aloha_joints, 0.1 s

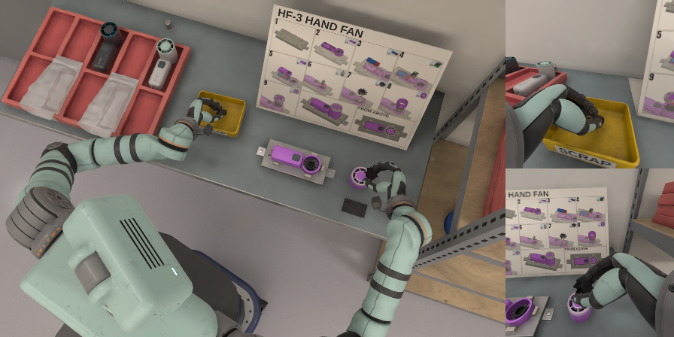R joints 30 38 0 96 83 -74 56, 580 -245 103, 8 72 -69, 99 -12 -1, 30, tips 14 16 105, 17 59 105, 4 59 105. L joints 27 40 -37 118 21 -91 150, 530 183 36, 56 -43 -70, -61 -79 0, 9, tips 13 -28 104, 18 -49 105, 3 -50 105. Torso joints 220. Base. Camera 146 -215 1263, 24 18 -95, 56 -83 -2
[0.469, 0.698, -0.642, 2.061, 0.366, -1.590, 2.626, 0.11, 0.013, -0.028, 0.104, 0.018, -0.049, 0.105, 0.003, -0.050, 0.105, 0.516, 0.659, 0.005, 1.676, 1.455, -1.287, 0.969, 0.37, 0.014, 0.016, 0.105, 0.017, 0.059, 0.105, 0.004, 0.059, 0.105, 0.220, 0.000, 0.000, 0.000]

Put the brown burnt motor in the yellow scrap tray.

[0.465, 0.699, -0.653, 2.051, 0.349, -1.574, 2.631, 0.11, 0.013, -0.027, 0.104, 0.018, -0.050, 0.105, 0.003, -0.051, 0.105, 0.517, 0.660, 0.005, 1.677, 1.456, -1.289, 0.972, 0.19, 0.014, 0.030, 0.102, 0.016, 0.050, 0.103, 0.004, 0.054, 0.103, 0.219, 0.000, 0.000, -0.001]
